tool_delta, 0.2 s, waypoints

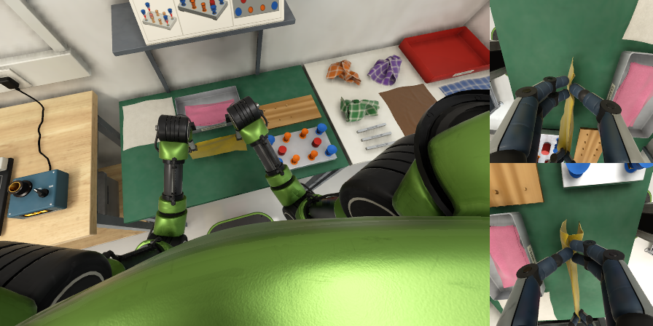R -20 690 394, 0 100 -1, 26 -1 -97, 0, tips 0 -6 142, 12 6 144, -12 7 144. L -207 690 344, 0 100 -1, -25 1 97, 0, tips 0 6 146, 12 -12 146, -12 -9 147. Base. Head -15 69. Camera 1630, 0 93 36, 100 0 0

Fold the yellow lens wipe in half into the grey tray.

R502473501500500500500t500507496i500494497m500494497 L498527501500500500501t500483491i500512495m500515493 B500500500
